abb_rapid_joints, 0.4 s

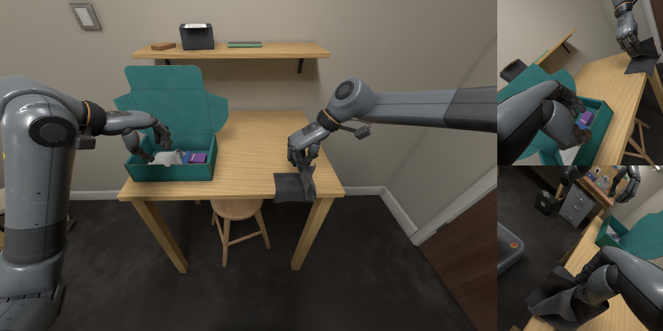R joints 107 71 -118 89 -29 58 98, 549 -155 878, 1 -8 -100, -2 100 -8, 0, tips 15 37 124, 24 49 124, 6 48 125, -13 48 121. L joints 24 38 11 134 62 -99 7, 509 231 967, 18 -12 -98, -81 55 -21, 31, tips 17 -23 123, 26 -71 125, 6 -71 125, -15 -71 121. Torso joints 492. Base. Head 0 42. Camera 134 0 1253, 74 0 -67, 0 -100 0
T_ROB_R: MoveAbsJ [107.1,71.3,-118.4,89.0,-28.9,57.6,98.4], vmax, fine, tool0;
T_ROB_R: g_MoveTo 0.0;
T_ROB_R: Set_thumb [15.3,37.0,123.9];
T_ROB_R: Set_index [23.6,48.6,124.3];
T_ROB_R: Set_middle [5.6,48.2,125.1];
T_ROB_R: Set_ring [-12.6,47.6,120.9];
T_ROB_L: MoveAbsJ [23.5,38.0,11.2,134.4,61.7,-99.3,6.6], vmax, fine, tool0;
T_ROB_L: g_MoveTo 31.4;
T_ROB_L: Set_thumb [16.9,-22.8,123.4];
T_ROB_L: Set_index [25.7,-70.6,124.8];
T_ROB_L: Set_middle [5.6,-70.8,124.6];
T_ROB_L: Set_ring [-14.7,-71.0,121.2];
Set_torso [491.6];
Set_base [0.0,0.0,0.0];
Set_head [0.0,42.0];

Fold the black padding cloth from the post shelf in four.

T_ROB_R: MoveAbsJ [109.5,65.1,-121.1,89.0,-34.3,54.4,105.2], vmax, fine, tool0;
T_ROB_R: Set_thumb [20.4,67.4,110.2];
T_ROB_R: Set_index [22.6,32.2,116.2];
T_ROB_R: Set_middle [5.6,38.9,119.9];
T_ROB_R: Set_ring [-13.1,47.5,120.9];
T_ROB_L: MoveAbsJ [23.5,37.9,11.3,134.4,61.7,-99.3,6.6], vmax, fine, tool0;
T_ROB_L: Set_thumb [16.6,-23.3,123.5];
T_ROB_L: Set_index [25.6,-70.7,124.7];
T_ROB_L: Set_ring [-14.6,-71.1,121.2];
Set_head [-0.1,42.0];
